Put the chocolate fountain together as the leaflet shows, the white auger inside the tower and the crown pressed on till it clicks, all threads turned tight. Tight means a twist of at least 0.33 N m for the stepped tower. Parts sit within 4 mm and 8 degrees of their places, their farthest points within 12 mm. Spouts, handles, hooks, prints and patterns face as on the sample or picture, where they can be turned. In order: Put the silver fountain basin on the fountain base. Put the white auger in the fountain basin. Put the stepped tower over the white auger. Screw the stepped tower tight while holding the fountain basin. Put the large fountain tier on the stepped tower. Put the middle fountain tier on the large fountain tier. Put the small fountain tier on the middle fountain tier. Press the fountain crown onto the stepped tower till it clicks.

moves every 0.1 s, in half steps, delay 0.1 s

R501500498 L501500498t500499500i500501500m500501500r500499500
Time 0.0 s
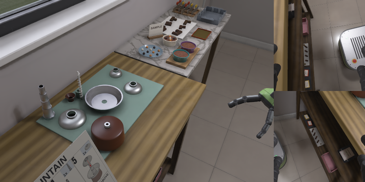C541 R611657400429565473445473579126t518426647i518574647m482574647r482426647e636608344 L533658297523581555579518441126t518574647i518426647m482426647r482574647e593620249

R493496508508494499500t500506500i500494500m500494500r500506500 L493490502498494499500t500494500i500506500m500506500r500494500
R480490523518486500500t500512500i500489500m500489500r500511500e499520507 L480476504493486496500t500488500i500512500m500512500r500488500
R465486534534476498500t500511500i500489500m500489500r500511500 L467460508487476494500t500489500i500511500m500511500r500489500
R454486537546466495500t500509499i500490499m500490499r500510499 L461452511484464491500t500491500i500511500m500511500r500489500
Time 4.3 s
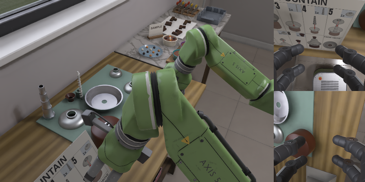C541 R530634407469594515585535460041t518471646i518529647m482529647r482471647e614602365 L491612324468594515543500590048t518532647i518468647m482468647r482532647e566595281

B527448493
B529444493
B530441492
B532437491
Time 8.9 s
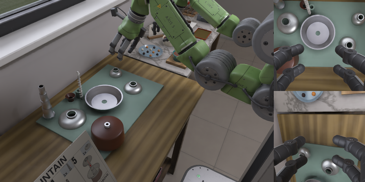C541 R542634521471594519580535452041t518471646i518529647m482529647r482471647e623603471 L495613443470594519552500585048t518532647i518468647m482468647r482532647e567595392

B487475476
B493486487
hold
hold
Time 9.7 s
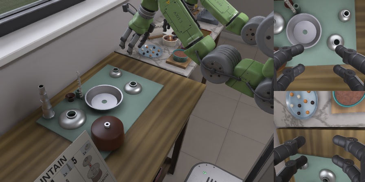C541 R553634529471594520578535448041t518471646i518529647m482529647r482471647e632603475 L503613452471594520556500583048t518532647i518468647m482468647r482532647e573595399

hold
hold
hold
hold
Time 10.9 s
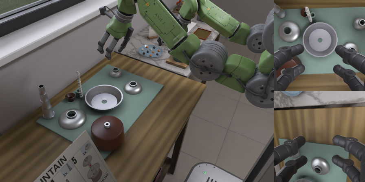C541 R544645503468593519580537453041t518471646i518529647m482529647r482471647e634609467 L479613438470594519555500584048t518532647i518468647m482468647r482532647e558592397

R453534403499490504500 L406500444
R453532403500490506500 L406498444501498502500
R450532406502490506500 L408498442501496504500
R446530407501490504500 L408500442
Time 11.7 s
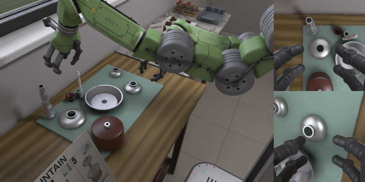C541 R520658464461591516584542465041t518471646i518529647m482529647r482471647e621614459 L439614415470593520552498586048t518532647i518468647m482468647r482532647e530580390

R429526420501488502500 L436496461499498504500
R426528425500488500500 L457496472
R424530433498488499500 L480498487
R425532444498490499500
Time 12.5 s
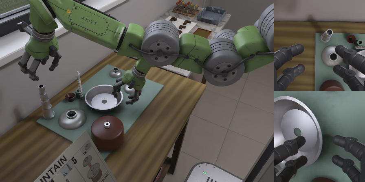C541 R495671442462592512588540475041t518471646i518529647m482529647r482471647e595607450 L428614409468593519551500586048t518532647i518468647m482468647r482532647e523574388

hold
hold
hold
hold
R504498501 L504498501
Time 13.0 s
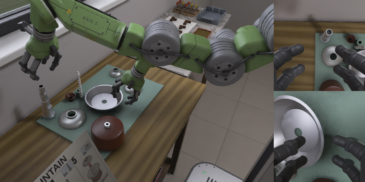C541 R494671442461591511588540475041t518471646i518529647m482529647r482471647e595607450 L428614409468593519551500586048t518532647i518468647m482468647r482532647e523574388

R507496502 L505496503
hold
hold
R502498501
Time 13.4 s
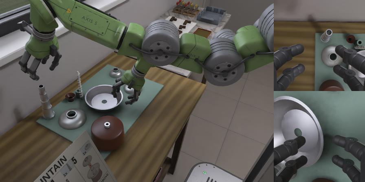C541 R495671443461591511588540475041t518471646i518529647m482529647r482471647e596607450 L428614409468593519551500586048t518532647i518468647m482468647r482532647e523574388

L504498501
R501506502t500505500i500495500m500495500r500505500
R497520505
R492530508t500505500i500495500m500495500r500505500
R488532509t500504500i500495500m500495500r500505500
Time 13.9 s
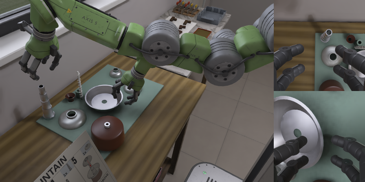C541 R494674443461592511588540475033t518476646i518525647m482525647r482475647e594607450 L428614409468593519551500586048t518532647i518468647m482468647r482532647e523574388

R489532507501498502500t500504500i500495500m500495500r500505500
R491530505t500504500i500495500m500495500r500505500
R495520503t500504500i500495500m500495500r500505500
Rt500504500i500495500m500495500r500505500
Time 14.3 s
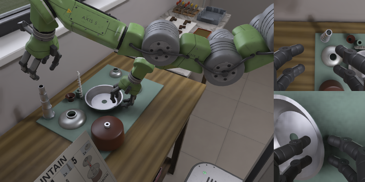C541 R491680444461591511588541476023t518481646i518519647m482519647r482481647e591607450 L428614409468593519551500586048t518532647i518468647m482468647r482532647e523574388

Rt500504500i500495500m500495500r500505500
Rt500504500i500495500m500495500r500505500
Rt500504500i500495500m500495500r500505500
Rt500504500i500495500m500495500r500505500
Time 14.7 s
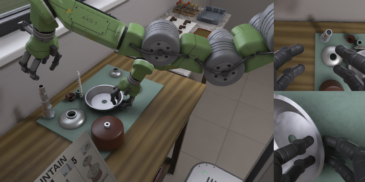C541 R491681445461591511588541476012t518486646i518514647m482514647r482486647e591607451 L428614409468593519551500586048t518532647i518468647m482468647r482532647e523574388

Rt500504500i500495500m500495500r500505500
Rt500504500i500495500m500495500r500505500
Rt500504500i500495500m500495500r500500499
Rt500505500i500499499m500495499r500500499
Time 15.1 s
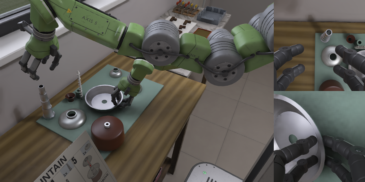C541 R491681445461591511588541476003t518490647i518509647m482508647r482490647e591607451 L428614409468593519551500586048t518532647i518468647m482468647r482532647e523574388

Rt500506497i500489495m500490495r500512495
Rt500518490i500472484m500474484r500530484
Rt500528481i500459470m500460470r500543470
R502498501t500526483i500461471m500462472r500539472
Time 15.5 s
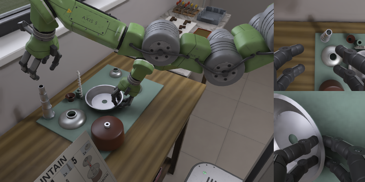C541 R491681445461591511588541476000t518493646i518508646m482506646r482492646e591607451 L428614409468593519551500586048t518532647i518468647m482468647r482532647e523574388

R502496501501500502500t500528481i500458467m500459467r500541469
R504490501502500508500t500528480i500456465m500457465r500542467
R506484498504500515500
R508482500506500523500t501528481
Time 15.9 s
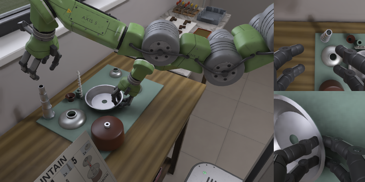C541 R491680445458590512587544476000t518494645i518507646m482506646r482493646e594610451 L428614409468593519551500586048t518532647i518468647m482468647r482532647e523574388

R506476500507500527500
R508474500508500529500
R506474498507500527500t501529480i500458466m500459466
R506482500506500521500
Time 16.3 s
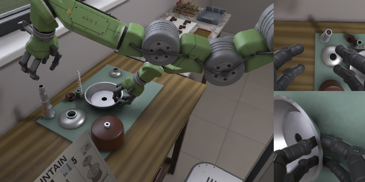C541 R491676445442580516577560479000t518493645i518507646m482506646r482492646e604617451 L428614409468593519551500586048t518532647i518468647m482468647r482532647e523574388

R504488499504500514500
hold
hold
hold
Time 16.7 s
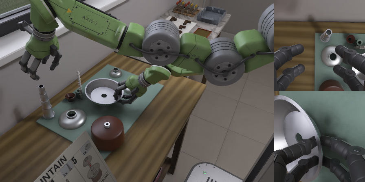C541 R491674444436575518572566480000t518493645i518506646m482506645r482492646e607619451 L428614409468593519551500586048t518532647i518468647m482468647r482532647e523574388

R502496501501500502500
hold
hold
R508480492500498500500
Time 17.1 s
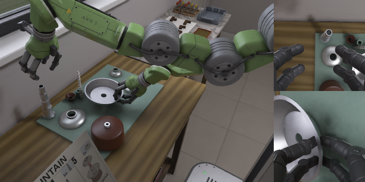C541 R491674444436575518572566480000t518493645i518506646m482506645r482492646e607619451 L428614409468593519551500586048t518532647i518468647m482468647r482532647e523574388

R513460480500492500500
R518444460500484500500
R522440442499480498500
R520442428499476496500
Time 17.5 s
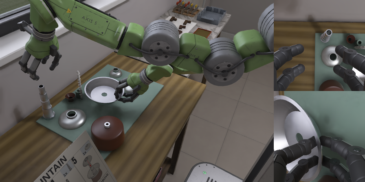C541 R493666439435575513574566486000t518493645i518506646m482506645r482492646e610618450 L428614409468593519551500586048t518532647i518468647m482468647r482532647e523574388

R519452423500474494500
R516460421500472494500
R516464421499472496500
R516472421499472496500
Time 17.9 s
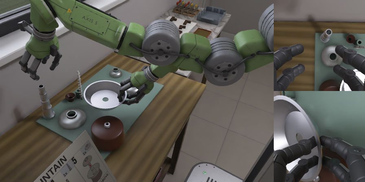C541 R497657422438578501578562500000t518493645i518506645m482505645r482492646e609615446 L428614409468593519551500586048t518532647i518468647m482468647r482532647e523574388

R515480424501474496500i500458467m500459467
R514492430501474496500
R511506441501476496500
R508518461499482498500
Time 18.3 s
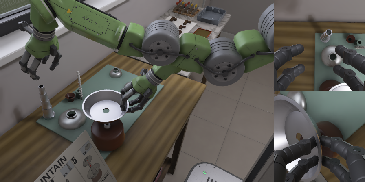C541 R499654407441580490579560515000t518493645i518506646m482505645r482492646e607612442 L428614409468593519551500586048t518532647i518468647m482468647r482532647e523574388

R507522480499490498500
R506516492498494501500
hold
hold
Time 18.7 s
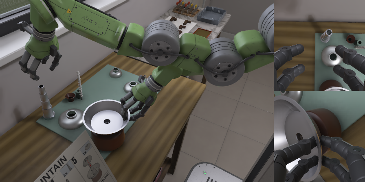C541 R500658402443581486578559521000t518493645i518506646m482505645r482492646e607613442 L428614409468593519551500586048t518532647i518468647m482468647r482532647e523574388

hold
hold
hold
R504510501
R506522500499500502500
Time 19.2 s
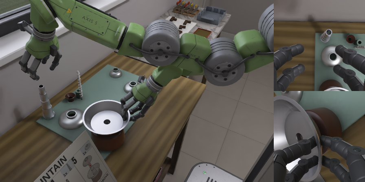C541 R500658402443581486578559521000t518493645i518506646m482505645r482492646e607613442 L428614409468593519551500586048t518532647i518468647m482468647r482532647e523574388

R506528500
R504524501
R502512499
R504504501
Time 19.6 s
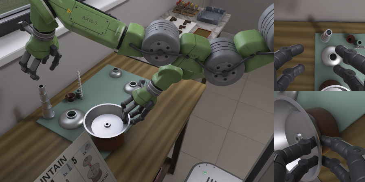C541 R500664402443581485578559520000t518493645i518506645m482505645r482492646e607615442 L428614409468593519551500586048t518532647i518468647m482468647r482532647e523574388

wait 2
Rt501523486i499466478m499467478r499535478
Rt500508496i500487494m500487494r500513494
Rt500499500i500500501m500500501r500501500
R502500499t500499500i500501500m500501500r500500499 L504498501
Rt500499499i500502499m500502499r500500499
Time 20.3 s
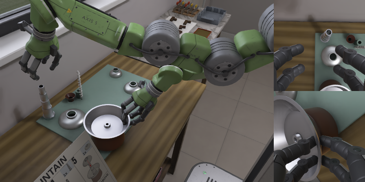C541 R500664402442580485578560520002t518490646i518508647m482507646r482489647e608615442 L428614409468593519551500586048t518532647i518468647m482468647r482532647e523574388

Rt500499499i500502499m500502499r500499499
Rt500495500i500507500m500507500r500495500
Rt500487501i500513501m500514501r500488500
Rt500483501i500517501m500518501r500483500
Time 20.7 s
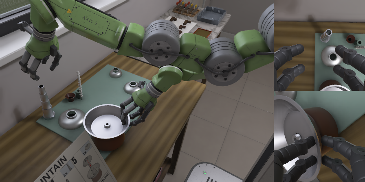C541 R500664402442580485578559520015t518484646i518514646m482514646r482484646e608615442 L428614409468593519551500586048t518532647i518468647m482468647r482532647e523574388

Ri500514501m500515501
Ri500509500
Rr500497500
R505496503m500502500
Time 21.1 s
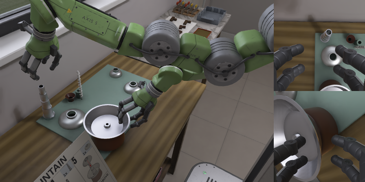C541 R500664402442580485578560520041t518471646i518528647m482528647r482471646e608615442 L428614409468593519551500586048t518532647i518468647m482468647r482532647e523574388

R514484505
R522472506 L507498502
R529462507 L519504516
R532462510 L532514535
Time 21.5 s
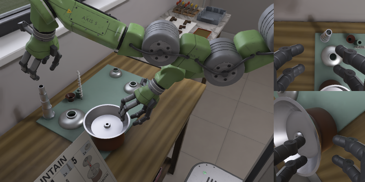C541 R503660403442580485578560520042t518471646i518529646m482529647r482471646e611615443 L429615410468593519551500586048t518532647i518468647m482468647r482532647e524575389

R537464521 L548524557
R545470536501500502500 L559532575
R552482556 L566538584
R555494572499502504500 L568542585
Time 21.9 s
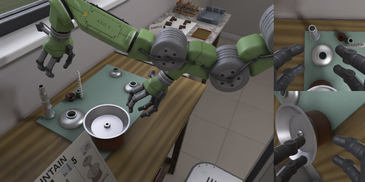C541 R512654410441580485577561520042t518471646i518529646m482529647r482471646e619618448 L440621424468593519551500586048t518532647i518468647m482468647r482532647e532584395

R552502579 L566546584
R549506574499500504500 L562550583
R536506557 L552556577
R525506539e531500516 L541562570e524542527
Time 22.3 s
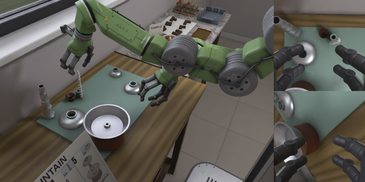C541 R521654424439578484575563519042t518471646i518529646m482529647r482471646e632622456 L452632441468593519551500586048t518532647i518468647m482468647r482532647e541592401

R513504519e515492508 L521558548
R506502507 L505546528
L499524513
hold
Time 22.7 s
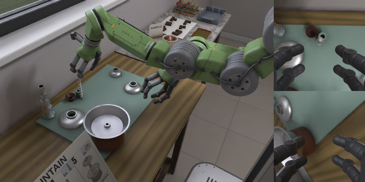C541 R523655427439578485575563520042t518471646i518529646m482529647r482471646e634621457 L454642449468593519551500586048t518532647i518468647m482468647r482532647e543597404

hold
hold
hold
hold
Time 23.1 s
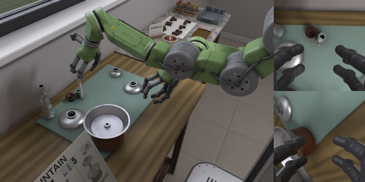C541 R523655427439578485575563520042t518471646i518529646m482529647r482471646e634621457 L454642449468593519551500586048t518532647i518468647m482468647r482532647e543597404

L499512502t500495500i500505500m500505500r500495500
L495526505
L491532506t500495500i500505500m500505500r500495500
L491530506t500495500i500505500m500505500r500495500
